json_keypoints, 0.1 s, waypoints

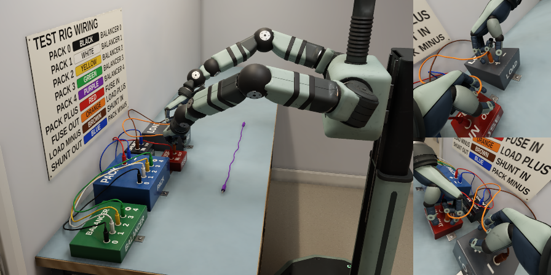R 645 -15 98, -17 39 -90, 90 43 1, 13, tips 13 21 104, 13 57 105, 5 37 61, -8 34 56. L 611 61 65, -18 -39 -90, -90 43 -1, 13, tips 12 -21 104, 13 -57 105, 5 -36 61, -8 -33 56. Base. Camera 268 1375 678, 17 -90 -40, -98 -19 1
{"right": {"points": [666.2, -61.3, 206.3, 630.6, -21.7, 97.6, 660.3, -7.6, 97.9], "thumb": [12.7, 21.5, 104.4], "index": [12.9, 57.4, 105.2], "middle": [5.2, 36.7, 61.4], "ring": [-8.2, 33.9, 55.5]}, "left": {"points": [632.7, 108.1, 173.9, 596.8, 68.2, 65.3, 626.1, 54.1, 65.6], "thumb": [12.5, -21.5, 104.3], "index": [12.8, -56.9, 105.3], "middle": [5.3, -36.3, 60.6], "ring": [-8.4, -33.4, 55.6]}, "base": [0.0, 0.0, 0.000]}

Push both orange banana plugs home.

{"right": {"points": [668.5, -62.7, 266.0, 632.1, -22.1, 157.9, 661.7, -8.2, 158.1], "thumb": [12.9, 20.9, 104.3], "index": [12.5, 57.5, 105.2], "middle": [5.2, 37.5, 64.7], "ring": [-8.2, 33.7, 54.7]}, "left": {"points": [634.6, 110.6, 230.7, 597.7, 69.6, 122.9, 626.9, 55.7, 123.0], "thumb": [12.4, -21.6, 104.3], "index": [12.7, -57.2, 105.3], "middle": [4.3, -37.3, 66.2], "ring": [-8.4, -34.1, 55.1]}, "base": [-0.3, 0.3, 0.000]}
